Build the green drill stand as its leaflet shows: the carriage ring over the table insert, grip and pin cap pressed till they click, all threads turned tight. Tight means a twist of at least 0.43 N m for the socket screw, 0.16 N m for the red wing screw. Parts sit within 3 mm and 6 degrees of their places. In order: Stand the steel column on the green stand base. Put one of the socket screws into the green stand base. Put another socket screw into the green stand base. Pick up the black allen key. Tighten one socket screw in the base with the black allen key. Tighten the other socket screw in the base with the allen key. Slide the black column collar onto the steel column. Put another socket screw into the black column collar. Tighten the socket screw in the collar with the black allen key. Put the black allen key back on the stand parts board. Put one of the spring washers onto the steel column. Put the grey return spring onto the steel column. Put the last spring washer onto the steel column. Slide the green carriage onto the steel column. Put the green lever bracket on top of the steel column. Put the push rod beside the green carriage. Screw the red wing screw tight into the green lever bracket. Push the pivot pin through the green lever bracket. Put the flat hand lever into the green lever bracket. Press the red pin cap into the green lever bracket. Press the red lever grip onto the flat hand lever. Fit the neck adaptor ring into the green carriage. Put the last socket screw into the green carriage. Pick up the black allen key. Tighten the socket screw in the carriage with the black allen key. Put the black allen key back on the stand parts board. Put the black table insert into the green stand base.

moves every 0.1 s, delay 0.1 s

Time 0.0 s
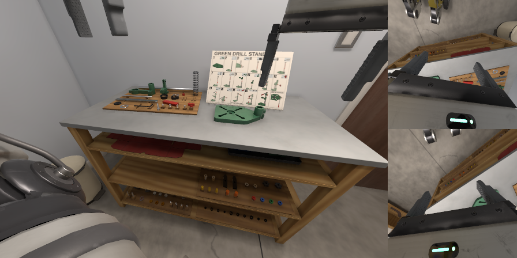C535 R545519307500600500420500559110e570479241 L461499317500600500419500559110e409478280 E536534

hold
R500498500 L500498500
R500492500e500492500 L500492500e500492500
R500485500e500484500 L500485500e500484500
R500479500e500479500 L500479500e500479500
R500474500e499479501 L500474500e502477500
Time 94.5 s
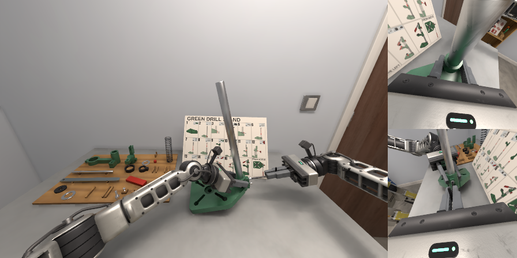C521 R565582346404527505507509599004e616556272 L546589348589539522528491404038e440576291 E495521

R500500501449515503500
R500501501449515502500
R500501501449515502500
R500501501448515503500e500492502
R500501500448515503500
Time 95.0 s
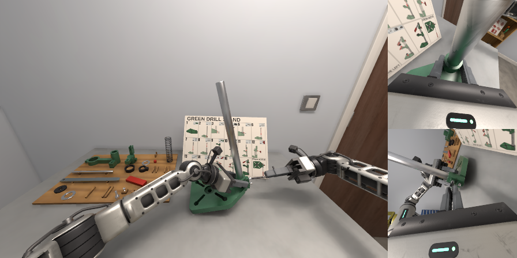C521 R565582347404528505528589535004e616553273 L546589348589540522528491404038e440576291 E495521

R500501500449515503500
R500501499449515503500
R500502499448514502500
R500501499448514502500
R500501498448515503500
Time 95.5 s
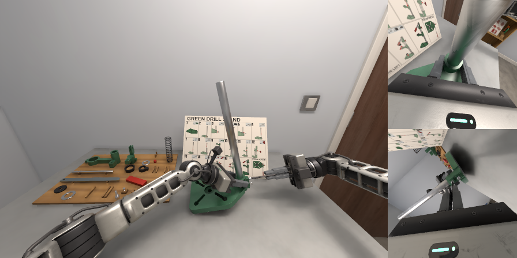C521 R565583347404528505519578440004e616551274 L546589348589540522528491404038e441576291 E495521

R500501498448515503500
R499500498449515502500
R499500498449514502500
R499500497448514503500e500492502
R499500498448515503500
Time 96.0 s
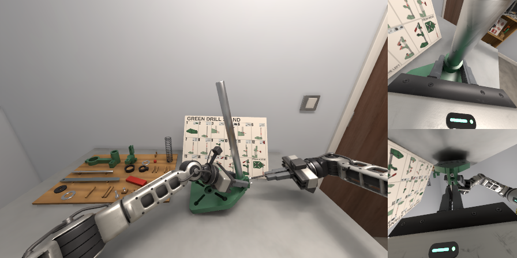C521 R565584346404528505496504400004e617549273 L546589348589539522528491404038e440576291 E495521

R499499498448515502500
R499498498449514502500
R499498498449514503500
R499498498448515503500
R499498498451514503500
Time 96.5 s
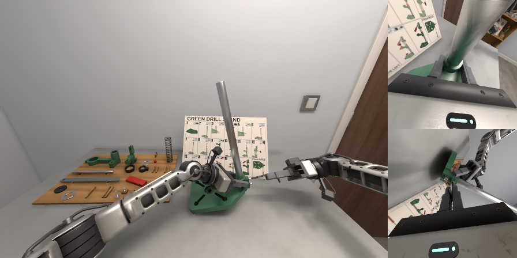C521 R565583345404528505474421444004e617546273 L546589348589540522528491404038e440576291 E495521

R499499499470508502500
R499499500489503501500
R499499500498500500500
hold
hold
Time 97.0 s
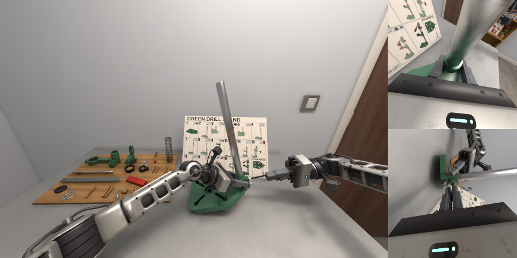C521 R565583345404527505472404490004e617544274 L546589348589539522528491404038e440576291 E495521

R503499499503499500500
R505498499509498499500
R505499499526493499500
R502500500542488498500
R501502501549486497500e499502501
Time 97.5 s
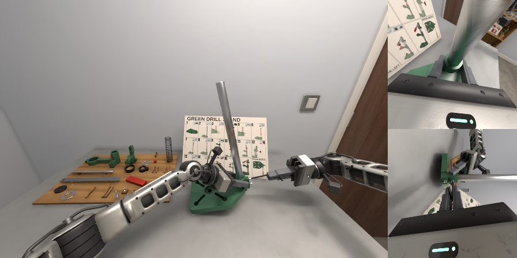C521 R566583345404527505472408471004e617545273 L546589348589540522528491404038e441576291 E495521

R500501501550486497500
R500500501551486497500
R500501501551486497500
R501500501551486497500
R500499501551485498500
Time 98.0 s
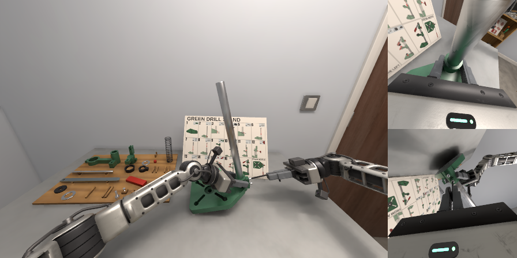C521 R566583346404528505489482402004e617548273 L546589348589540522528491404038e441576291 E495521

R500499501551485497500
R499499501551485497500
R500499501551486497500
R500499501551486498500e499503502
R500498501551486498500
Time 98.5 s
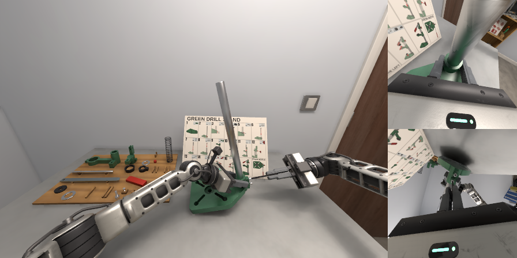C521 R566583346404528505516569429004e617551273 L546589348589540522528491404038e441576291 E495521

R499497501552485497500
R499498500552485497500
R499498500551486498500
R499498499551486498500
R499497498551486497500
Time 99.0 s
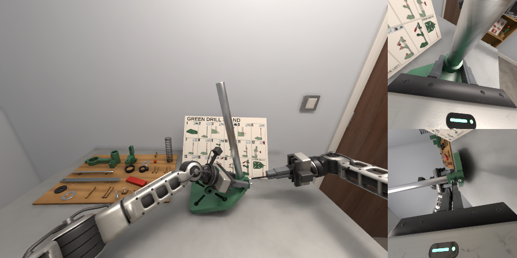C521 R566583347404527505528594520004e616554273 L546590348589540522528491404038e441576291 E495521

R499498498551485497500e501500498
R500498498551485497500
R500498498551485497500
R499498497551486497500 L500497499501500498500
R499499498551486498500
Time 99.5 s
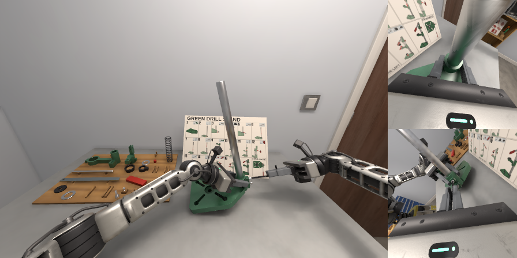C521 R566581346404528505517543589004e617554272 L546589348589540522528491404038e440576291 E495521

R500500498551485498500
R500500498551485497500
R500500498551485497500
R500500498551485497500e500502497
R499501498548486498500
